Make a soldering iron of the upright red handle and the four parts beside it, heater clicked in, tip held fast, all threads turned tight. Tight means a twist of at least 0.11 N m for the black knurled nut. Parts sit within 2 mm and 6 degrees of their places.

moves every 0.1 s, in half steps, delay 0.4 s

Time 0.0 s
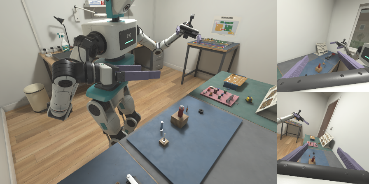C533 R509554366591515538541478411128e412602373 L575545468476508403407468521128e543588565

hold
B500500497
B498500488
B496500475
R497500499 B495500462
L499500498 B494500451
R499500498 L500500497 B493501442
B491501435
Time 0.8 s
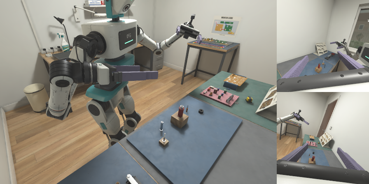C533 R507554365592515536539478410128e411602373 L574545465473508404408468523128e544588564

B490501429
R497500500 L499500499 B490500425
B491500424
B491501425
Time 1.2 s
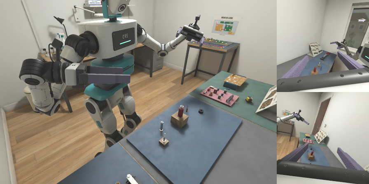C533 R489554360596515524526478406128e394602382 L569545450461508408412468535128e552588551

B490501427
B491501432
L499500502500500500500 B492500439
R503500499 B493500448
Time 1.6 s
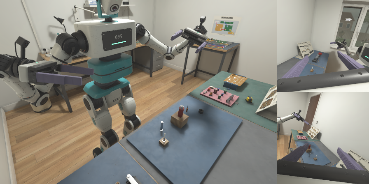C533 R458554357599515502505478403128e371602399 L556545427442508419422468554128e563588529

L502500501 B494500458
R502500501 B496500470
R503500499 B498500482
L502500501
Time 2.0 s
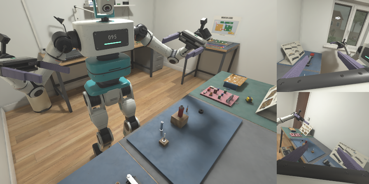C533 R427554362597515479483478404128e353602420 L539545407425508435436468570128e568588507

R503500499 L504500501
hold
hold
hold
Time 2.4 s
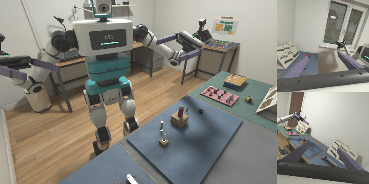C533 R417554365595515472475478406128e346602431 L531545402420508441442468575128e568588497

L499508496501496498460
L497520491503492497460
L496538482509486492460
L495556471510478489500
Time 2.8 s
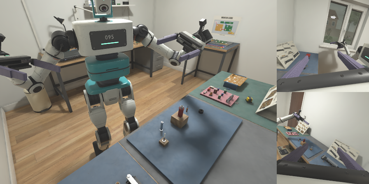C533 R417554365595515472475478406128e346602431 L532545402420508441442468575128e568588497

L492568466513474487500
L493574464515472486460
L494576462515470486462
L495574465513470485500
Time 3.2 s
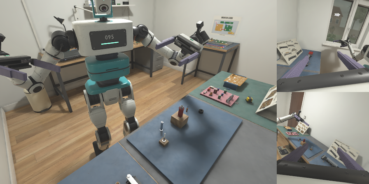C533 R417554365595515472475478406128e346602431 L531551399425514435434468568116e568588500

L494574466514470484500e499500508
L494574466514470484500
L494574466513470485500
L494574466513472485500
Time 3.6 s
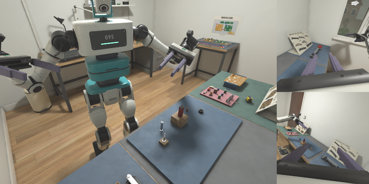C533 R417554365595515472475478406128e346602431 L530567390443528423419469549050e568588506

L496574467515472486500
L496574467516470484500
L498574468514468484500
L498572468514468484500
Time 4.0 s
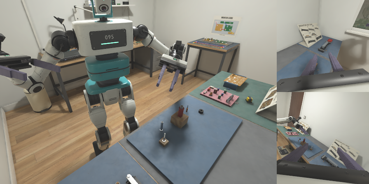C533 R417554365595515472475478406128e346602431 L528584383465542416407475527050e567589506

L498574470514470484500
L497570472513472485500
L497554478512478489500e477510454
L493536483507484492500e534454454
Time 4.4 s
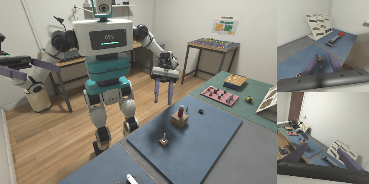C533 R417554365595515472475478406128e346602431 L527600376489553416401484503050e561597496

L494530485507486492500e574404449
L501532490506488494500e569392445
L504528493506490496500e543414453
L503520497505492497500e520446465
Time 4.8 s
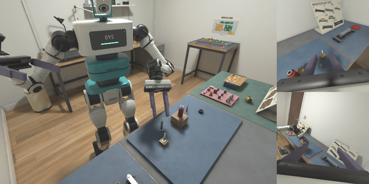C533 R417554365595515472475478406128e346602431 L526613370509561421401494484050e552603485

L503508499e506474481
hold
hold
hold
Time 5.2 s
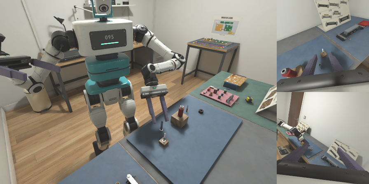C533 R417554365595515472475478406128e346602431 L526619368519563425403500475050e564584474

L501508492500500500482
L503518480
L505528466e490498480
L509534454e490492473
L510536453e488494473
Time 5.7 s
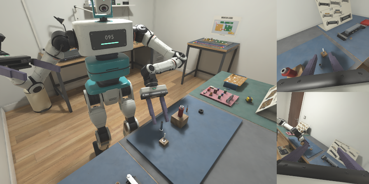C533 R417554365595515472475478406128e346602431 L526619368520563425403500474050e565581472

L510534457e487498477
L507526466e489498482
L505518479
L503508491
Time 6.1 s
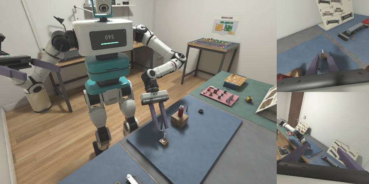C533 R417554365595515472475478406128e346602431 L527625361520563425403500474032e563581468

L501502496
L500500500
L500500500502500501468
hold
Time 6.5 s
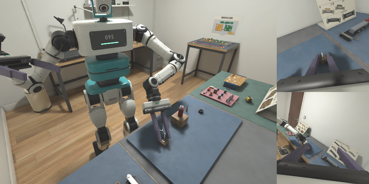C533 R417554365595515472475478406128e346602431 L529631353520563425403500474032e561580463

hold
hold
hold
hold
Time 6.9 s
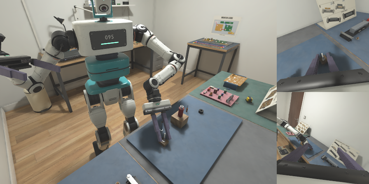C533 R417554365595515472475478406128e346602431 L529631353520564426403500474032e560580463

hold
hold
hold
hold
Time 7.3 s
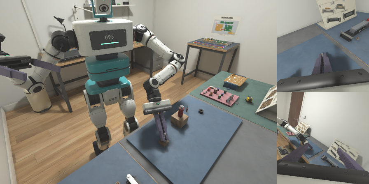C533 R417554365595515472475478406128e346602431 L529631353520564426403500474007e560580463

L500488500
L501474503
L508458509500502500500
L516448520
L532444542500504500500
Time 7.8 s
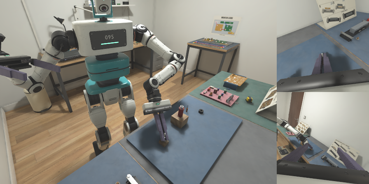C533 R417554365595515472475478406128e346602431 L529631353520564426403500474007e560580463

L547446562500506500500
L554446571500508500500e556454584
L554446571500508500500e550448589
L554446571502508501500e543444592
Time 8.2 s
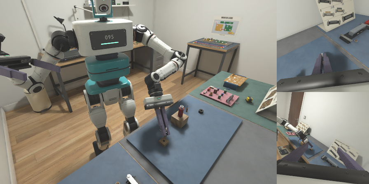C533 R417554365595515472475478406128e346602431 L531623355519564426403500475007e564577465

L555446569502508501500
L552450566502508501500
L546458558500506500500
L530482537
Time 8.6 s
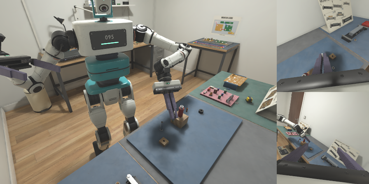C533 R417554365595514472475478406128e346602431 L541611370515564424402500480007e575568482

L513508517
L503514505
L502506501
hold
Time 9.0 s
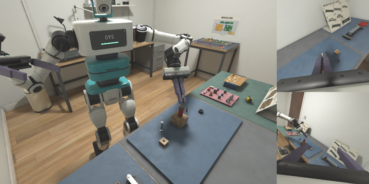C533 R417554365595514472475478406128e346602431 L553600384511564424401500486007e580557502

hold
hold
L500500500500502500500
L500504500
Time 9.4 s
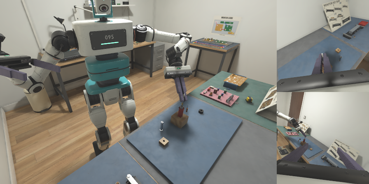C533 R417554365595515472475478406128e346602431 L554602386511564424401500486007e580557505

L500512500500500500500
L500522500
L500526500
L500526500
L500526500502498501500
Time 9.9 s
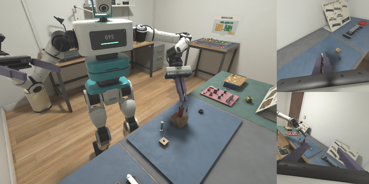C533 R417554365595515472475478406128e346602431 L554602386510564424401500487007e580557505

L500522500
L501532503506500502500
L501534503
L501534503
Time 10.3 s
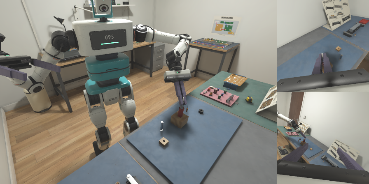C533 R417554365595515472475478406128e346602431 L554607386511563423401500486007e580559505

L501528503
L501518503
L501508503504498501500
L500498500
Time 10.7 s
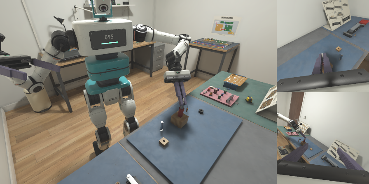C533 R417554365595514472475478406128e346602431 L554607386511563423401500486007e580560505

L500492500500500500500
hold
hold
hold
